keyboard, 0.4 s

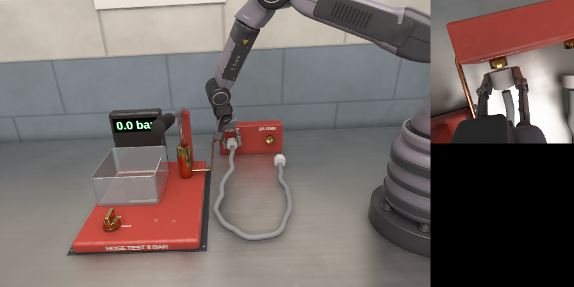R 30 401 863, 17 91 37, 98 -18 -2, 30. Camera 461, -2 42 91, 100 5 0

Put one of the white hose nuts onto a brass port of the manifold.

> d2 s1 i1 j14 x30
